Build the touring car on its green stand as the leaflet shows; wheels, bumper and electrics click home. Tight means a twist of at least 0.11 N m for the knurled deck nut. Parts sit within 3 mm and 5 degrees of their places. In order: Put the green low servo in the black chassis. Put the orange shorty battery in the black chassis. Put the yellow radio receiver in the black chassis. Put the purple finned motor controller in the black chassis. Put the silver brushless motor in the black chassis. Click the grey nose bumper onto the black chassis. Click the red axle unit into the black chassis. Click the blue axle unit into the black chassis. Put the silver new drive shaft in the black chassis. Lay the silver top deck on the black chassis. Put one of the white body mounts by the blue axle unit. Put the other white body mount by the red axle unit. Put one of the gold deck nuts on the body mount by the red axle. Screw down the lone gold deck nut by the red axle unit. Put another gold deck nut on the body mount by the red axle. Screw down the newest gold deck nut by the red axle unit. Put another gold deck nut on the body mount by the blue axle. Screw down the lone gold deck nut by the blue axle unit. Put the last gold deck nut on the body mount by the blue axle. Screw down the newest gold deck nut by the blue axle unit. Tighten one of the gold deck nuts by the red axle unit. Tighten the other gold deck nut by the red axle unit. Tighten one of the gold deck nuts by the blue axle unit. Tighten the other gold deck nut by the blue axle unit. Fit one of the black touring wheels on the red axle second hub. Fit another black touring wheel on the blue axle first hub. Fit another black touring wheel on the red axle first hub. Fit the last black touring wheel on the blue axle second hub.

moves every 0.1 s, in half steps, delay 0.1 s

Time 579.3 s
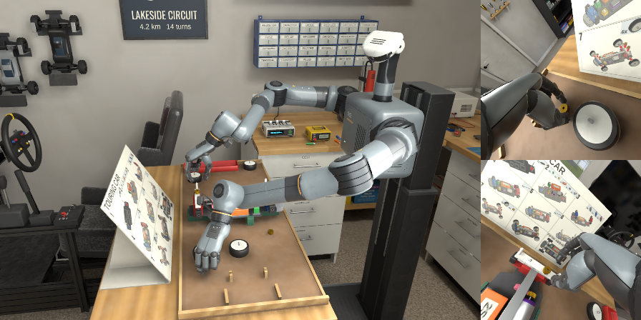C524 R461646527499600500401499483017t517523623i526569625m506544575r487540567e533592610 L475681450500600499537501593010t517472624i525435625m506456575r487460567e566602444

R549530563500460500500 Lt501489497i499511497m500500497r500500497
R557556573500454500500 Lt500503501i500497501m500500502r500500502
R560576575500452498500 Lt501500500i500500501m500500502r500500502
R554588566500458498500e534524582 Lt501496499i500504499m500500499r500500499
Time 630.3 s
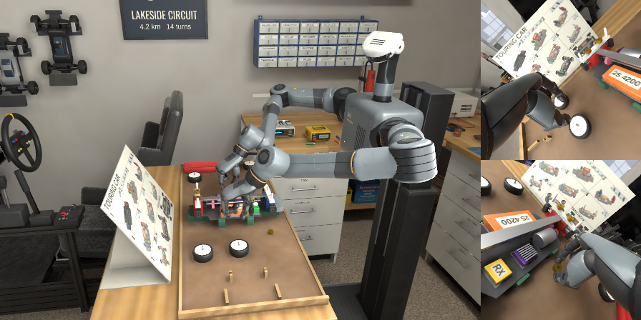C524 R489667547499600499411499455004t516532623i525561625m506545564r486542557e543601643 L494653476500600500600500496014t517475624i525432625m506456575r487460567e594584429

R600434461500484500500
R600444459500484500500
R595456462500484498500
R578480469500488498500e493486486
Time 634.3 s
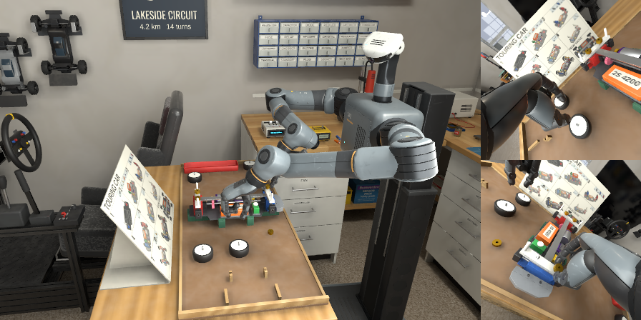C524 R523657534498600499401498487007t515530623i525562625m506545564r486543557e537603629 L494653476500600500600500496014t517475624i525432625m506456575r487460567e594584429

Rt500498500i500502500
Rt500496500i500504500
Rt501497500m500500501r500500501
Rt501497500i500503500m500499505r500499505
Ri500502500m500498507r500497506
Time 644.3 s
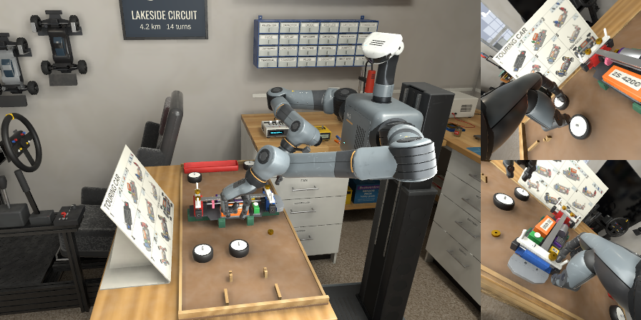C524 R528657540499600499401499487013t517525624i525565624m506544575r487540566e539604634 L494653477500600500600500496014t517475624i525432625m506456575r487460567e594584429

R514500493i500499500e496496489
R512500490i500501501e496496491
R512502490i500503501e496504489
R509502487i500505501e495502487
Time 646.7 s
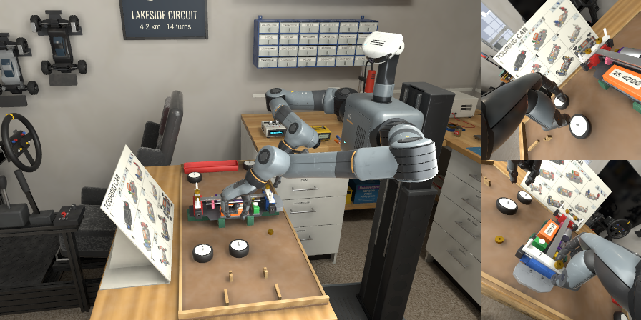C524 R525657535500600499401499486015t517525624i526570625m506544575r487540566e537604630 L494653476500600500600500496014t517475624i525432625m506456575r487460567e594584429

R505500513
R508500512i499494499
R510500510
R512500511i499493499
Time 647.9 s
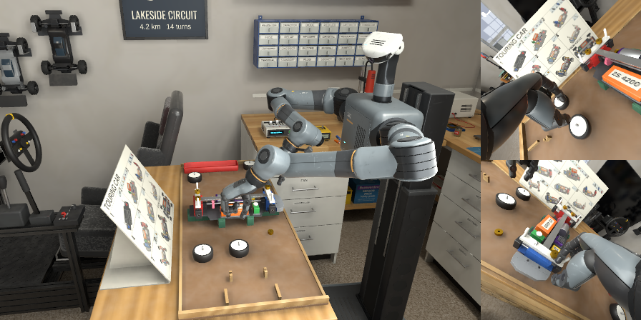C524 R529657539499600499401499487012t517525624i525563624m506544575r487540566e538604634 L494653477500600500600500496014t517475624i525432625m506456575r487460567e594584429

R511500488i500503501
R509500486i500504501
R505500485i500505501
R501502486i501506501
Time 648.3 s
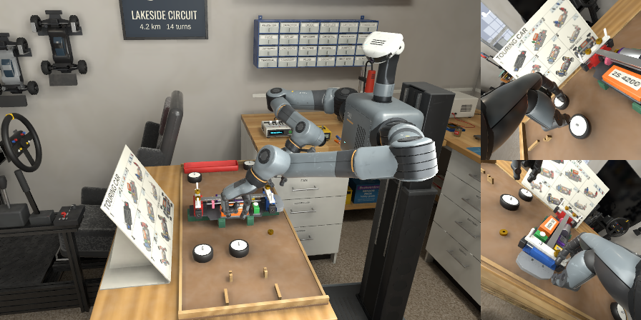C524 R532657537499600499401499487011t517525624i525562624m506544575r487540566e537604631 L495653477500600500600500496014t517475624i525432625m506456575r487460567e594584429

R498502487i501507502
R496502487i501508502
R494502489i501509502
R490502490i501509501
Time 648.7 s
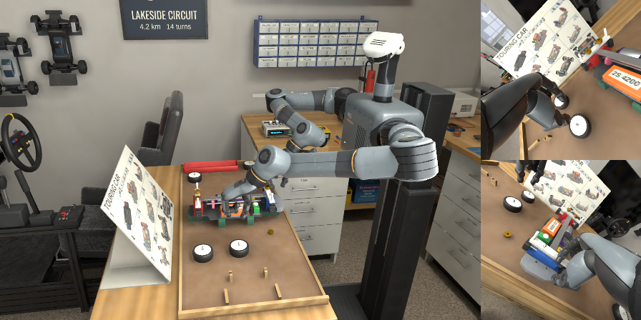C524 R532657535499600499401499486012t517525624i525564624m506544575r487540566e537604629 L495653476500600500600500496014t517475624i525432625m506456575r487460567e594584429

R489502492i501509501
R487502493i501509501
R486502497i501507501
R488500500
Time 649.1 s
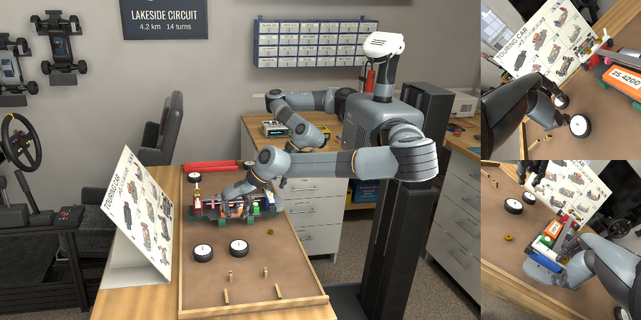C524 R530657533500600499401499486015t517525624i526570625m506544575r487540566e536604627 L495653476500600500600500496014t517475624i525432625m506456575r487460567e594584429

R489500502i500502500
R489500504i500499500
R489500504i500496500
R491500506i499494500
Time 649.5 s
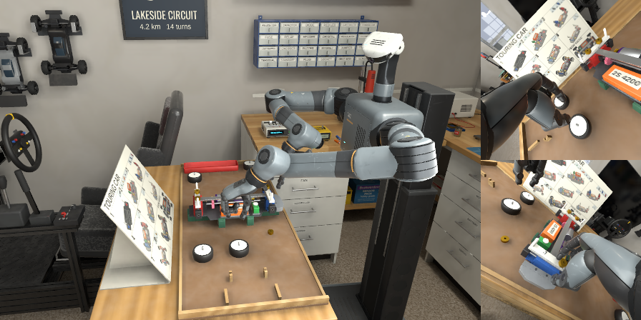C524 R527657533500600499401500486017t517525624i526574626m506544575r487540566e536604628 L494653476500600500600500496014t517475624i525432625m506456575r487460567e594584429

R492500509i499494499
R494500509
R496500511i500495499
R498498510
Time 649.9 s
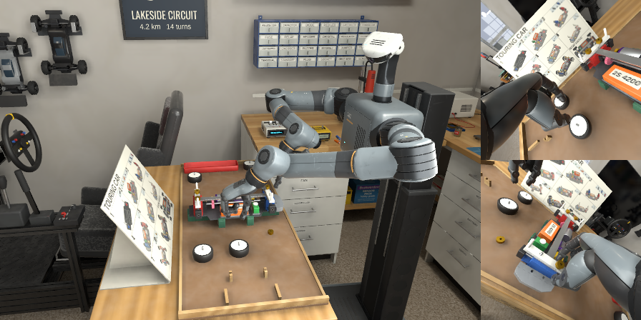C524 R525657534500600499401500486015t517525624i526570625m506544575r487540566e537604629 L494653476500600500600500496014t517475624i525432625m506456575r487460567e594584429

R501498506i500495499
R503500505
hold
Ri499494499
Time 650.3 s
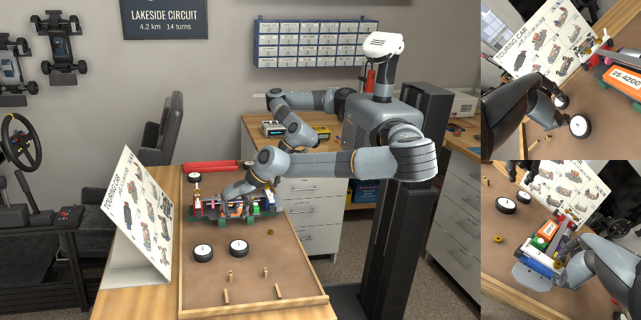C524 R525657535500600499401499486015t517525624i526570625m506544575r487540566e537604631 L494653476500600500600500496014t517475624i525432625m506456575r487460567e594584429

hold
hold
Ri499493498
hold
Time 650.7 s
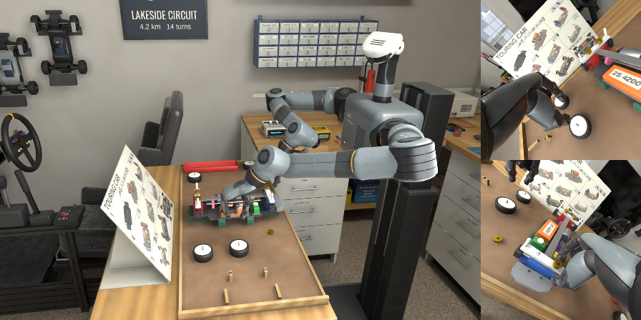C524 R525657535500600499401499486015t517525624i526569625m506544575r487540566e537604631 L494653476500600500600500496014t517475624i525432625m506456575r487460567e594584429

R505500507
R506500511
R507500514
R510498512e503494507
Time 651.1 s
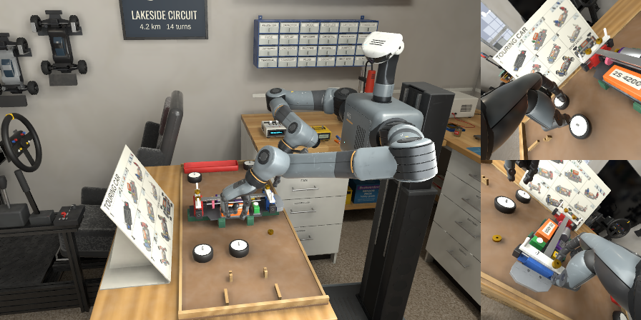C524 R525657536499600499401499487015t517525624i526569625m506544575r487540566e538604632 L494654476501600500600499496014t517475624i525432625m506456575r487460567e594584429

R512498511i499492499e503494507
R515500507i499492498e502498502
R515500505i499491498e502500502
R518500502e500498500
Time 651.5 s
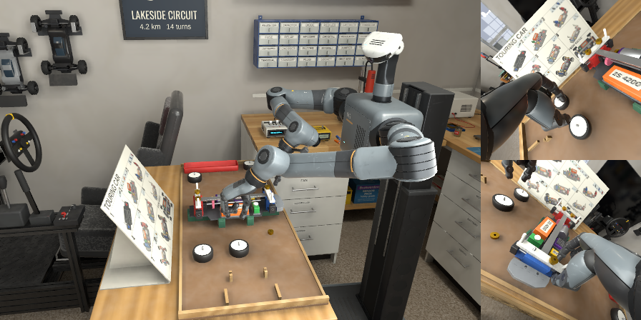C524 R526657539499600499401499487015t517525624i526570625m506544575r487540566e538603634 L494653477501600500600499496014t517475624i525432625m506456575r487460567e594584429

R518498500i499492498
R517498497
R513500496i500500501
R514500493i500502501
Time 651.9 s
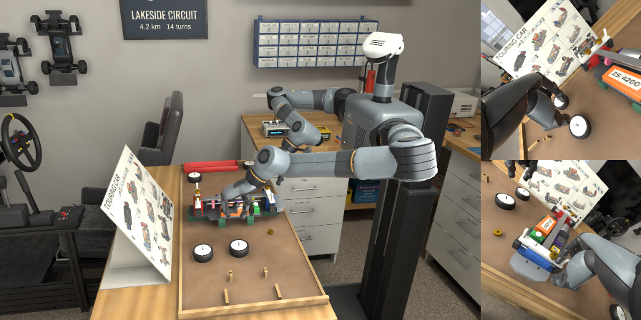C524 R529657539499600499401499487012t517525624i525562623m506544575r487540566e538603634 L494653477500600500600500496014t517475624i525432625m506456575r487460567e594584429

R514500491i500504501
R510500490i500504501
R507500487i500505501
R505500487
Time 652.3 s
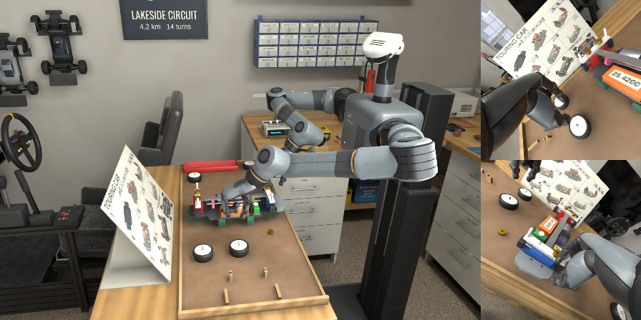C524 R531657538500600499401499487012t517525624i525564624m506544575r487540566e538604632 L494653477500600500600500496014t517475624i525432625m506456575r487460567e594584429

R503500486i501506501
R499502485i501507501
R497502485
R493502486i501508501
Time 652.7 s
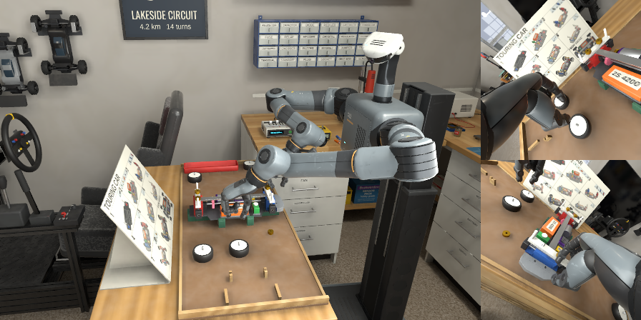C524 R532657536500600499401499486012t517525624i525564624m506544575r487540566e537604629 L495653476500600500600500496014t517475624i525432625m506456575r487460567e594584429

R490502490i501508501
R489502492i501508501
R487502495i501508501
R484502497
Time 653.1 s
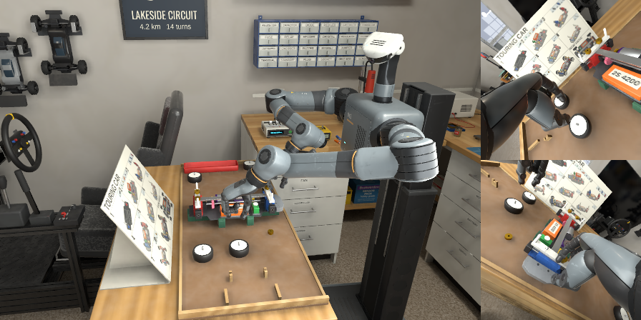C524 R531657533500600499401499486014t517525624i525567624m506544575r487540566e536604627 L495653476500600500600500496014t517475624i525432625m506456575r487460567e594584429

R486500499
R487500502
R489500504i500500501
R491500504i500496500
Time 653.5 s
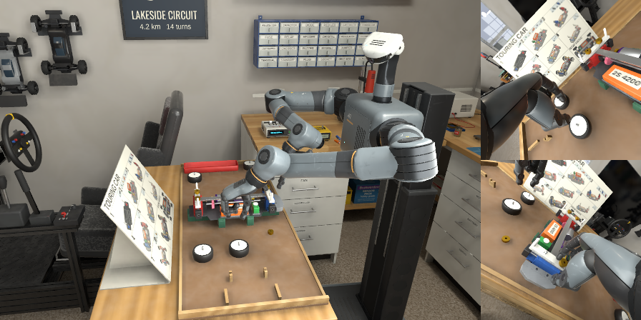C524 R528657533500600499401500486017t517525624i526574625m506544575r487540566e536604627 L494653476500600500600500496014t517475624i525432625m506456575r487460567e594584429

R491500506i500495500
R492500509i499495499
R494500509i500495499
R498500512
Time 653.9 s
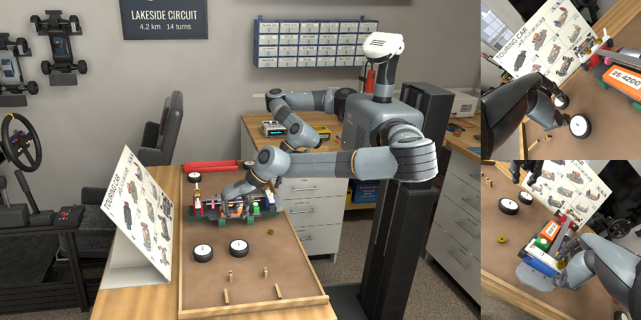C524 R526657534500600499401500486016t517525624i526571626m506544575r487540566e537604629 L494653476500600500600500496014t517475624i525432625m506456575r487460567e594584429

R500500512i500495499
R502500513
R504500513i499494499
R505500513
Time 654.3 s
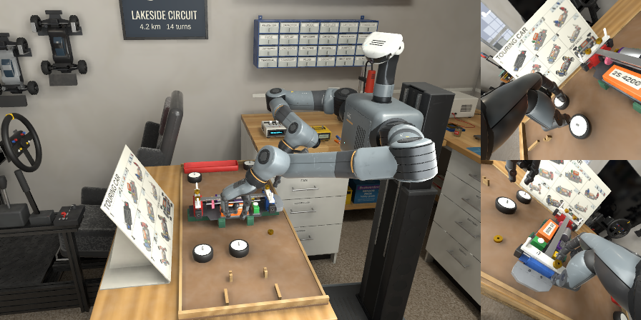C524 R525657536500600499401499486016t517525624i526571625m506544575r487540566e537604631 L494653476500600500600500496014t517475624i525432625m506456575r487460567e594584429

R507500514i499493499
R512500511
R514500509i499492498
R515500505i499491498
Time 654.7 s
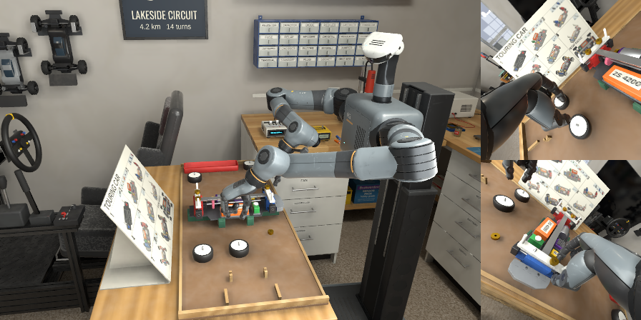C524 R525657538499600499401499487016t517525624i526571626m506544575r487540566e538604633 L494653476500600500600499496014t517475624i525432625m506456575r487460567e594584429

R518500504e500494500
R520500500i499490498
R521500498
R522500494i499489497
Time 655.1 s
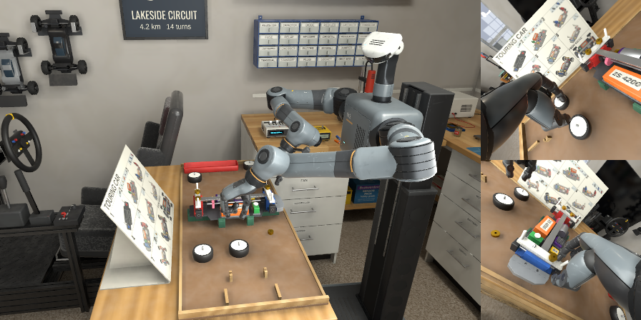C524 R527657540499600499401499487016t517525624i526571625m506544575r487540566e539603634 L494653477500600500600499496014t517475624i525432625m506456575r487460567e594584429

R520498492i499491497
R515500489i500497499
R509500487i500503501
R504500489i501507502
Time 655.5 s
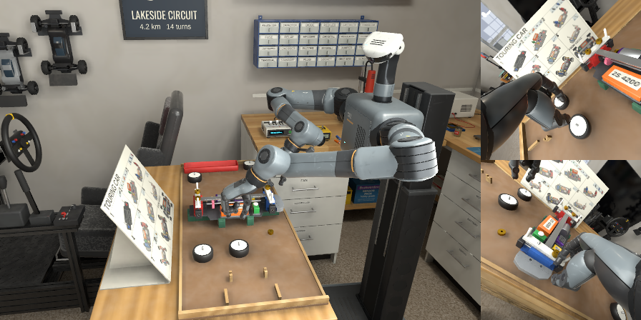C524 R531657538500600499401499487011t517525624i525560622m506544575r487540566e538604632 L495653476500600500600500496014t517475624i525432625m506456575r487460567e594584429

R504500491i501507502
R502500488i501509502
R499502485i501509502
R495502487i501509502
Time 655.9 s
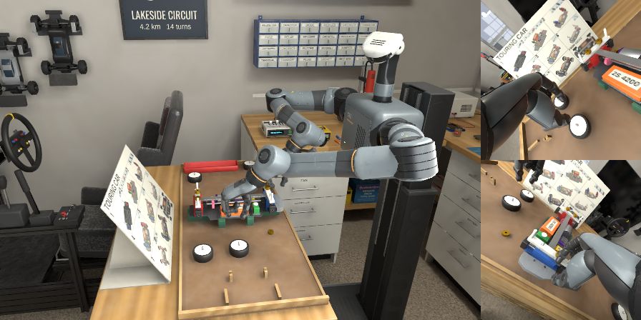C524 R532657536500600499401499486012t517525624i525563624m506544575r487540566e537604630 L495653477500600500600500496014t517475624i525432625m506456575r487460567e594584429

R492502490
R489502492i501509502
R487502491
R485502493i501509502
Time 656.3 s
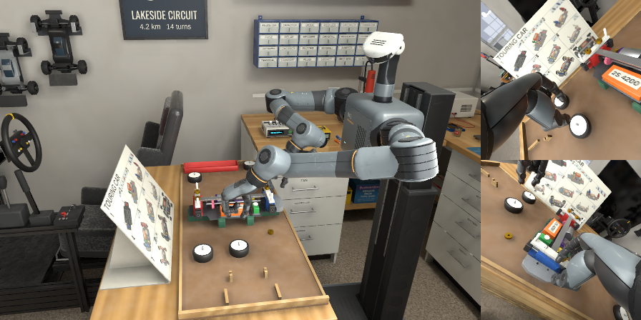C524 R531657534500600499401499486013t517525624i525565625m506544575r487540566e536604627 L495653476500600500600500496014t517475624i525432625m506456575r487460567e594584429

R484502497
R487500502i500503500
R489500504
R489500504i500499499
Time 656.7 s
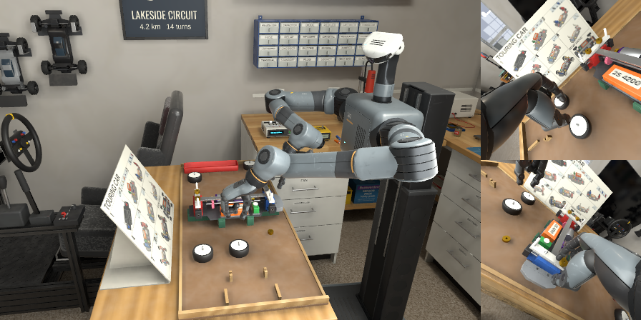C524 R528657533500600499401500486017t517525624i526573626m506544575r487540566e536604627 L494653476500600500600500496014t517475624i525432625m506456575r487460567e594584429

R489500504i500498499
R491500506i500497499
R494500509i500496500
R496500509i500496500
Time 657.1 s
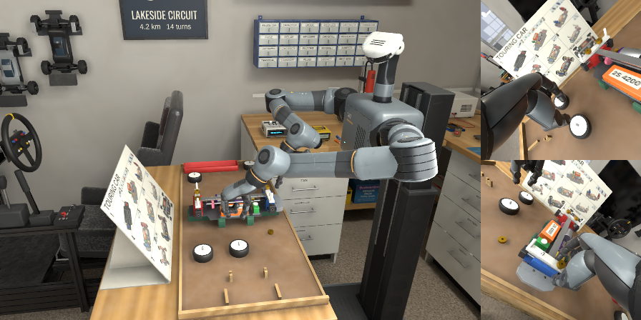C524 R526657534500600499401500486016t517525624i526572625m506544575r487540566e536604628 L494653476500600500600500496014t517475624i525432625m506456575r487460567e594584429

R496500509
R498500508i500496499
Ri500495499
R501500504
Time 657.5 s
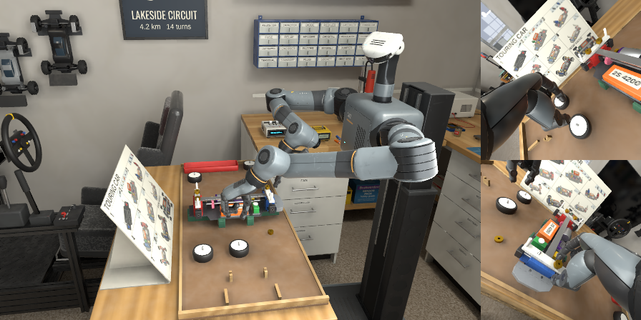C524 R525657535500600499401499486016t517525624i526571626m506544575r487540566e537604630 L494653476500600500600500496014t517475624i525432625m506456575r487460567e594584429

Ri499494499
hold
Ri499494499
Ri499493499
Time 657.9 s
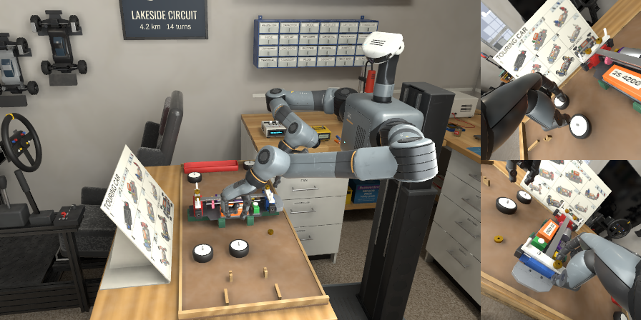C524 R525657535500600499401499486015t517525624i526570625m506544575r487540566e537604631 L494653476500600500600500496014t517475624i525432625m506456575r487460567e594584429

R503500505
R504500509
R505500513i499493498e503492507
R507500516
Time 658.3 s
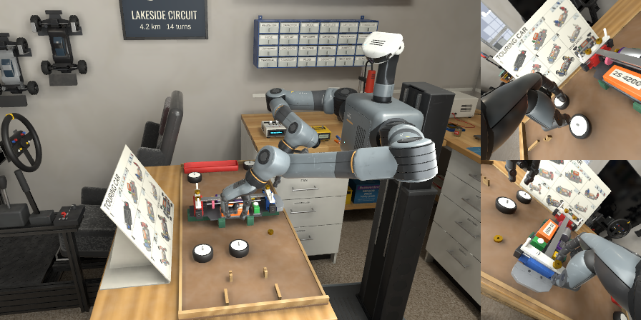C524 R525657536499600499401499486015t517525624i526570626m506544575r487540566e537604631 L494654476500600500600500496014t517475624i525432625m506456575r487460567e594584429

R509500516
R512500513i499491498
R514500509i499490498
R517500506i499490498
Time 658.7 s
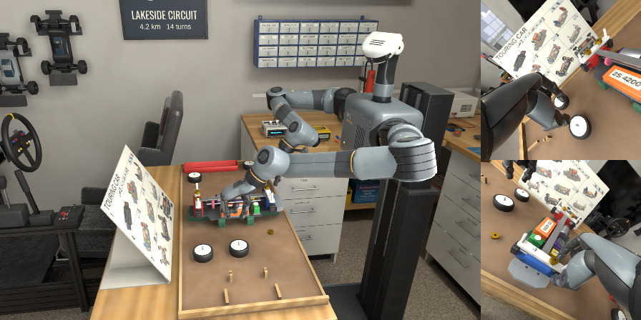C524 R526657539499600499401499487016t517525624i526571625m506544575r487540566e538603633 L494653477501600500600499496014t517475624i525432625m506456575r487460567e594584429

R518500502
R521500498i499488497
R521500498
R502498500500500500500i499486497
